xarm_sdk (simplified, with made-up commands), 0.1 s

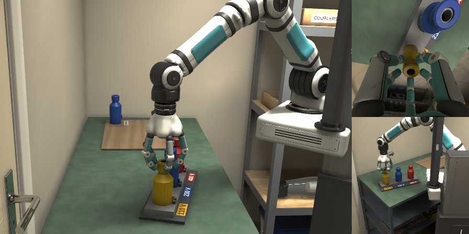R 306 545 153, -1 0 -100, -100 5 1, 47, tips 0 -32 146, 30 -10 146, 19 25 147, -18 26 146, -30 -10 146. Base. Camera -265 1391 581, 51 -81 -27, -84 -55 4
arm.set_servo_cartesian([305.5, 545.4, 152.6, 179.7, 0.0, -92.8])
arm.set_gripper_position(253)
arm.move_thumb(0.0, -31.6, 146.1)
arm.move_index(29.8, -9.8, 146.4)
arm.move_middle(18.6, 25.4, 146.7)
arm.move_ring(-18.1, 25.5, 146.3)
arm.move_little(-29.8, -9.5, 146.3)
base.move(0.0, 0.0, 0.0)

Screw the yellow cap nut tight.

arm.set_servo_cartesian([304.6, 545.0, 152.5, 179.9, 0.3, -65.3])
arm.set_gripper_position(254)
arm.move_thumb(0.0, -31.7, 146.1)
arm.move_index(29.1, -9.2, 146.3)
arm.move_middle(18.8, 25.5, 146.6)
arm.move_ring(-18.2, 25.0, 146.2)
arm.move_little(-29.9, -9.5, 146.3)
